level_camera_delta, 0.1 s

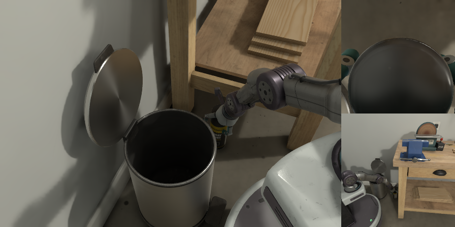R 140 942 716, -15 92 36, 98 19 -9, 74, tips 0 -55 123, 38 22 123, -28 16 123. Camera 1086, -3 78 63, 100 4 0

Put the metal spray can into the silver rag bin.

R500500500500500500484t500514500i490494499m508495498
